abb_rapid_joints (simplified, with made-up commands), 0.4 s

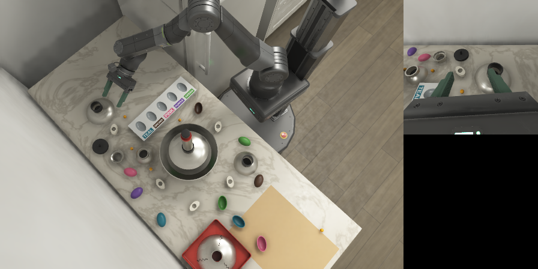R joints 36 48 68 69 46 84, 678 -297 132, 80 24 -55, 29 -96 -1, 71. Torso joints 412. Camera 672 336 1266, -17 -24 -96, -81 59 0
MoveAbsJ [36.2,48.3,68.3,68.6,46.0,83.7], v10, fine, tool0;
g_MoveTo 71.1;
Set_torso [412.0];

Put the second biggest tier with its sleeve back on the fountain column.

MoveAbsJ [36.8,57.3,57.3,67.8,42.9,87.6], v300, fine, tool0;
g_MoveTo 74.1;
